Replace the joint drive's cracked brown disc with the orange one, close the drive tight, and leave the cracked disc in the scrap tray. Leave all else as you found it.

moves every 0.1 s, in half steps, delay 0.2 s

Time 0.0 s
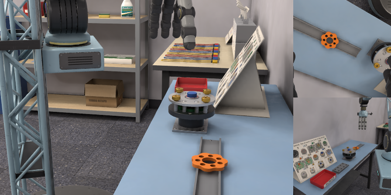C516 R517527470500600500478500597152t500408676i530590678m500590678r470590678e449410550

hold
Ri500503499r500503499
Ri500513494r500513494
Ri500520490r500520490
Ri500528483r500528483
Ri500522485r500522485
Ri500512491r500512491
Ri500506495r500506495
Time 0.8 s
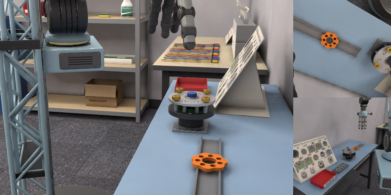C516 R517527470500600500478500597152t500407676i530615665m500590678r470615665e449410550

hold
hold
R504508518500502500500t500504500m500497500
R509522546500506500500t500507500m500493500
R515534571500512500500t500510500m500490500
R517538581500516500500t500510500m500490500
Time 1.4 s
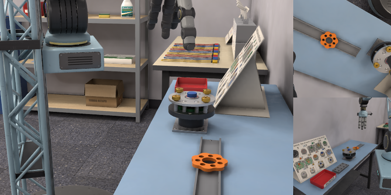C516 R518528472500600501479499598152t500410676i530623658m500588678r470623658e449410550

R518540583500518500500t500510499m500490499
R518542583500518500500t500508499m500490499
R518540583500520500500t500507500m500490500
R516540584500522500500t500506500m500490500
R516540584502522499500t500507500m500489500
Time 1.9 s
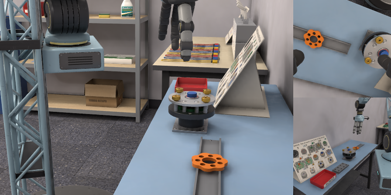C516 R522538492500600500493500600124t500424676i530623658m500571678r470623658e450407558

R517540586502522499500t500508500m500488500
R518540583502522499500t500508500m500488500
R518542583500522500500t500508500m500495500
R518542583500520500500t500508500m500495500
R516542584500518500500t500509500m500497500
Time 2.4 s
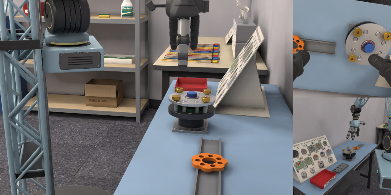C516 R526548513500600500513500599097t500434676i530623658m500554678r470623658e453406565

R517538581502514499500t500509500
R516536577502512499500t500502500i500501499m500492500r500501499
R511526557502508499500t500516499i500498502m500470495r500498502
R505514527t500499500i500501499m500501500r500501499
Rt500501500i500502498r500502498
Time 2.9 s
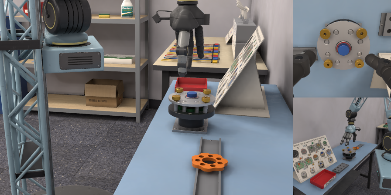C516 R531558533500600500527500596081t500443676i530623659m500547678r470623659e457406568

Rt500503500m500511502
R500500500t500502499i500503497m500505500r500503497
R500498493t500501500i500503498m500497500r500503498
R500492462t500502500m500494500
R501488429t500506500m500490500
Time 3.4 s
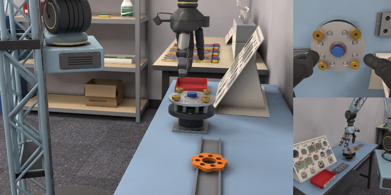C516 R531559534500600500528500596075t500449676i530622659m500548678r470622659e458406568

R499488414t500509500m500489500
R499496418t500511500m500488500
R500514434t500512500m500488500e510516454
R501534448t500512500m500495500
R500556462t500512500m500495500
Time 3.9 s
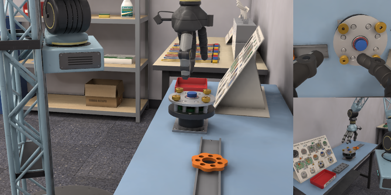C516 R531557518500600501527499596052t500458676i530624657m500534678r470624657e459408562

R500570477t500505499i500499501m500491498r500499501
R499574491t500517495i500495505m500471490r500495505
R501564497t500502500i500501500m500500501r500501500
R500544500t500500501i500501499m500508503r500501499
R498526501
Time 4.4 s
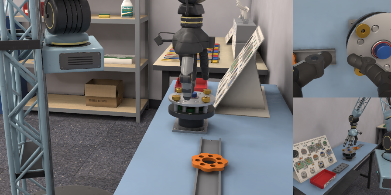C516 R531573510500600501528499596015t500474674i530623659m500513674r470623659e466414550

R498510501i500502498m500506501r500502498
hold
Ri500504496m500504501r500504496
hold
Rm500505501
R492500514i500504496m500505502r500504496
R479496539m500506502
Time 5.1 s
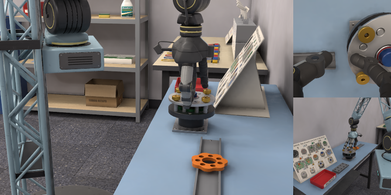C516 R531577510500600500528500596029t500471676i530622659m500524677r470622659e469417547

R470494544
R471496529
R472498503m500502500
R463496490m500498499
R452496487m500496499
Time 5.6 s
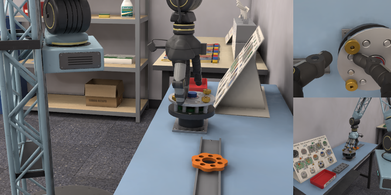C516 R526576517500600500528500596035t500471676i530622660m500529679r470622660e466414551

R444496485m500489498
R452500482m500480497
R465502484m500475496
R487502487m500476495
R504502495m500493498
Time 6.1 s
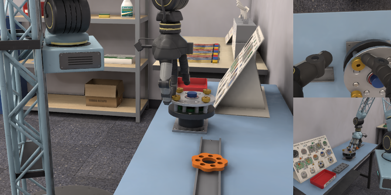C516 R516576515500600500527499596045t500471676i530622660m500540680r470622660e461412552

R524502502m500503501
R537502508m500507502
R547500511
R553500514500502500500m500511503
R551502514m500516505
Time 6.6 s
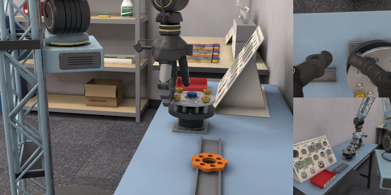C516 R517576514500600500527500596022t500471676i530622660m500517675r470622660e462413551

R537506515m500521506
R514502515m500523506
R492502510m500517504
R474498499m500501500
R462496491m500494499
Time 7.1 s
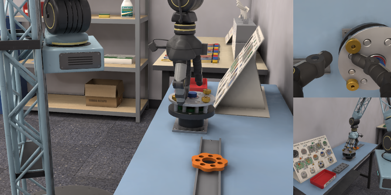C516 R527576517500600500528500596035t500471676i530622660m500530679r470622660e467414551

R456496485m500491498
R447496483m500486497
R452498482m500479496
R463502485m500473495
R487504487m500475494
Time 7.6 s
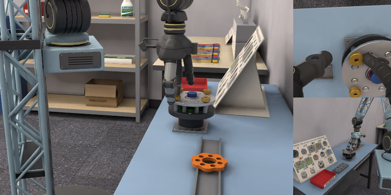C516 R519576516500600501528499596051t500471676i530622660m500545681r470622660e462412552

R507504496m500493498
R524500502m500504502
R537500508m500508503
R545500512
R553502514m500511503
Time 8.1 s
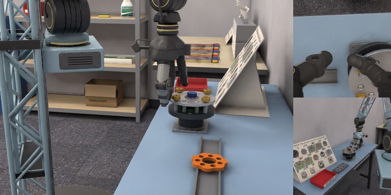C516 R516576513500600500528500596025t500471676i530622660m500520676r470622660e461412551

R551504514m500516505
R537506515m500522507
R514502515m500523506
R492502510m500517503
R474498499m500500499
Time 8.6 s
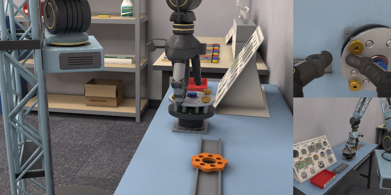C516 R527576516500600500528500596027t500471676i530622660m500521677r470622660e467414551

R460496489m500493499
R454494486
R447496483m500487498
R453498484m500479496
R465502484m500473495
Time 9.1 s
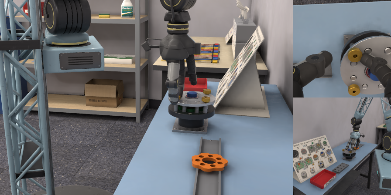C516 R521576516500600500528500596048t500471676i530622660m500543681r470622660e464413552

R482502490m500474494
Rm500491498
R498500501m500504501
Rm500508502
Rm500507502
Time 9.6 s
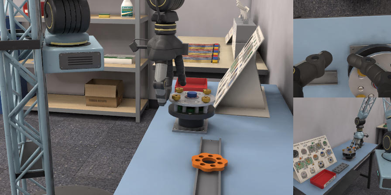C516 R514576514500600500528500596023t500471676i530622660m500518676r470622660e460412552

R502500499
R509502499
R518502498
R531502505
R541500510
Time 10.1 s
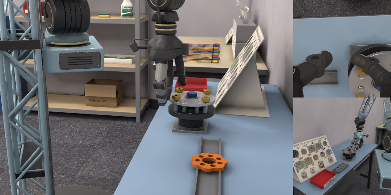C516 R514576513500600500528500596031t500471676i530622660m500526678r470622660e460412552

R556500511m500504501
R559504513m500512503
R544504515m500519506
R527504517m500522507
R502502511m500521506
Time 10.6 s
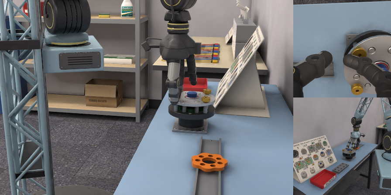C516 R524576514500600500528500596017t500471676i530622660m500512673r470622660e465413551

R483502503m500507502
R466498495m500497499
R458494488m500493498
R451496485m500490498
R447496483m500483497
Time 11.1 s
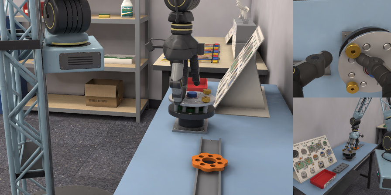C516 R524576516500600500528500596041t500471676i530622660m500535680r470622660e466413552

R457500484m500476495
R475502485m500473494
R498504492m500481495
R513502499m500499500
R531502505m500507502
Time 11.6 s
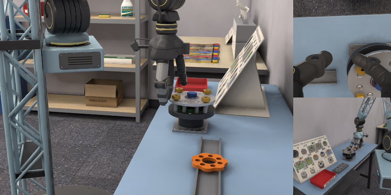C516 R514576514500600500528500596029t500471676i530622660m500524677r470622660e460412552

R543500509
R549500512m500508503
R553502514m500513505
R544506515m500520507
R527506517m500523507
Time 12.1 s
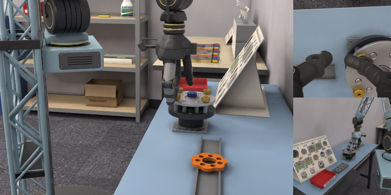C516 R521576514500600500528500596017t500471676i530622660m500512673r470622660e464413551

R501504513m500522506
R483500503m500506501
R467496492m500497499
R458494486m500493498
R449496486m500491498
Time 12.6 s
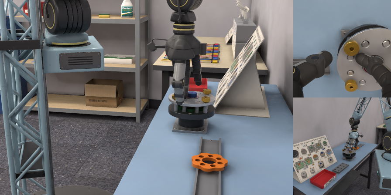C516 R526576517500600500528500596040t500471676i530622660m500534680r470622660e467414552

R447496486m500483497
R457500484m500476495
R475502485m500473494
R498504492m500481495
R514502501m500499500
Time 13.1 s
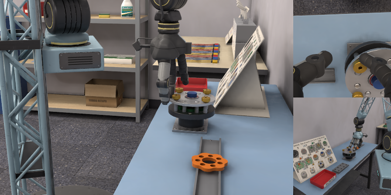C516 R515576514500600500528500596039t500471676i530622660m500534679r470622660e461412552

R532502506m500506502
R543500509m500508503
R549500512m500508503
R553502514m500514504
R544506515m500521506
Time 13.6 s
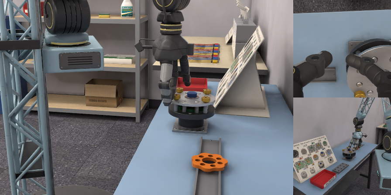C516 R518576514500600500528500596021t500471676i530622660m500515674r470622660e463412551

R526506515m500524507
R502504511m500523506
R484500505m500507502
R468496494m500496499
R457494487m500492498
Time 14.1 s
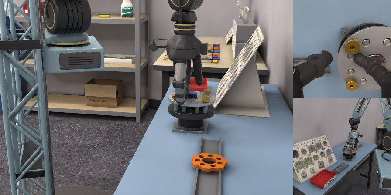C516 R527576517500600500528500596038t500471676i530622660m500533679r470622660e467414551

R451496485m500491498
R448498485m500483497
R458500485m500475496
R473502486m500472495
R489502493m500480495
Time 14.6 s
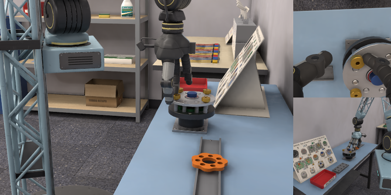C516 R517576515500600500528499596050t500471676i530622660m500545681r470622660e462412552

Rm500499500
Rm500507502
Rm500509502
hold
R500500512
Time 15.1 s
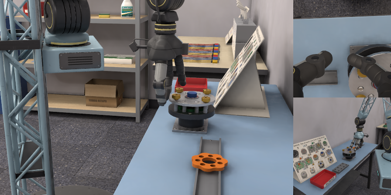C516 R514576514500600500528500596026t500471676i530622660m500521677r470622660e460411552

R502502529
R512502542
R523500542
R538498528
R545498512
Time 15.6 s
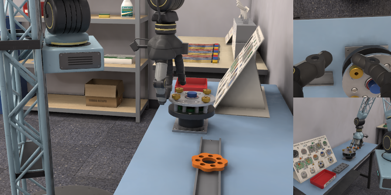C516 R514576518500600500528500596032t500471676i530622660m500526678r470622660e461411554

R536498501
R518500499
hold
hold
R500500500t500501500i500503497r500503497
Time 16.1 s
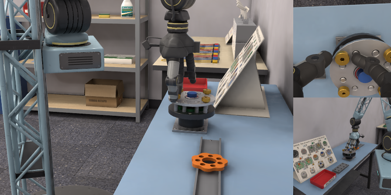C516 R523576522500600500528500596032t500471676i530622660m500526678r470622660e465412555

Rt500504500m500497500
Rt500505500m500493500
Rt500505500m500491500
Rt500505500m500496500
Rt500505500m500501500
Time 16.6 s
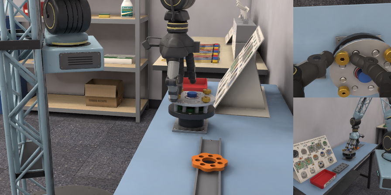C516 R523576522500600500528500596024t500475676i530621660m500522678r470621660e465412555

Rt500502499m500496499
Rt500505498i500501499m500490497r500501499
Rt500506498i500496503m500487496r500496503
Rt500503499i500494505m500492498r500494505
Ri500495504r500495504
R500498500500478500500
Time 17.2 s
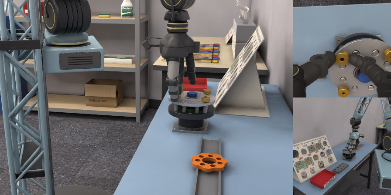C516 R523576522500600500528500596020t500478676i530616664m500520678r470616664e465412555

R500500500500444500500i500499501r500499501
R499500498500414500500
R499500498500400500500t500505498i500498501m500491497r500498501
R500498500500396500500t500506498i500497502m500490496r500497502e473506467
R500498500500396500500t500507498m500488496
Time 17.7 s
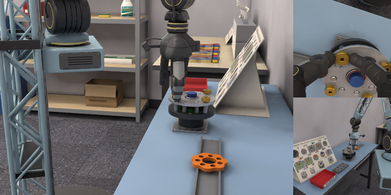C516 R523576522500600500487500599020t500477676i530612667m500521678r470612667e463412552

R500486500499422498500t500508497i500500499m500487495r500500499
R500468500499462498500t500509497i500501499m500486495r500501499
R491462482500496500500
R481470453500516500500m500486495
R466486418500534500500i500504497r500504497
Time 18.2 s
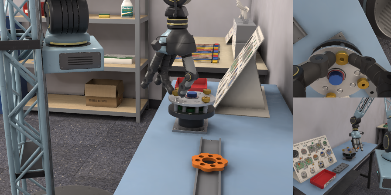C516 R522572522500600500431500572019t500478676i530604673m500520678r470604673e456412548

R454496390500550500500
R448498372500562500500
R444500366500568500500
R445504372500568500500
R449510379500562500500
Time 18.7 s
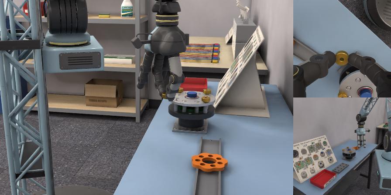C516 R513569497500600500462500593019t500478676i530602674m500519678r470602674e451413545

R457524399498548501500
R471540429498534501500
R484564463498518501500
R495592484498508501500
R501608497
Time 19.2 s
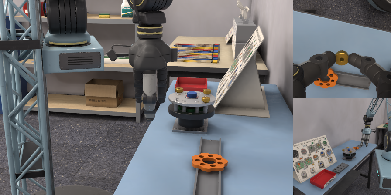C516 R502575473500600501505499600019t500478676i530602674m500519678r470602674e451419532

R501606502
R502582503
R499554503
R502526503
hold
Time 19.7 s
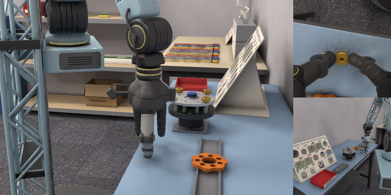C516 R502598471500600501507499600019t500478676i530602674m500519678r470602674e458431518

hold
hold
R500502500t500506498i500504497m500490497r500504497
Rt500502499i500502499m500497499r500502499
Rt500499500i500501500m500501500r500501500
hold
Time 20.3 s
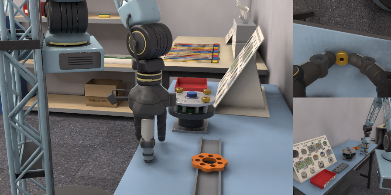C516 R502601472500600500507500600019t500478676i530601674m500519678r470601674e460433516

Rt500499500m500501500
R498494501t500498500
R501460502500504500500t500496500i500504497m500504500r500504497
R502422503500510500500t500494500i500511493m500506500r500511493
R507400507500516500500t500496500i500516489m500504500r500516489
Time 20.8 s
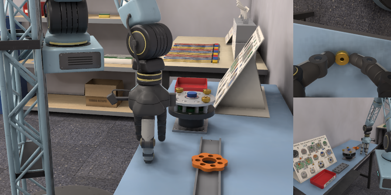C516 R502600472500600500507500600023t500476676i530602674m500522678r470602674e460433517

R513404513500522500500i500516488r500516488
R524414520500526500500i500511491r500511491
R534424529500528500500i500505496r500505496
R542436538502528499500i500505496r500505496
R549450543502530499500i500505496r500505496
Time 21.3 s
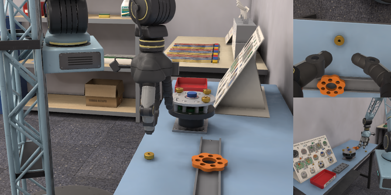C516 R504579474500600499521501598032t500471676i530618663m500526678r470618663e456421531

R556464550501532502500i500504496r500504496
R566476558501534502500
R580488570500538500500r500502498
R592496582502544499500
R601502593502544499500
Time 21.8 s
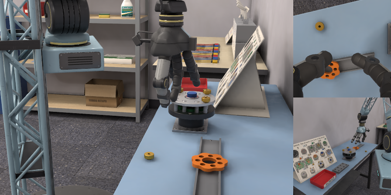C516 R517567485500600500547501588032t500471676i530623658m500526678r470623658e460415543

R602504590500540500500
R586516579500532500500
R564530559500522500500
R535544530502512499500
R513546511
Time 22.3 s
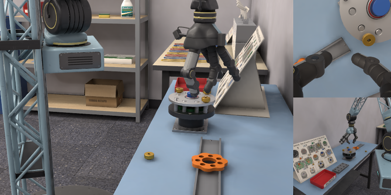C516 R541568506499600499574501567032t500471676i530624657m500526678r470625657e474416552

R494532506
R484512512
R469498514
R457496514
R447496516
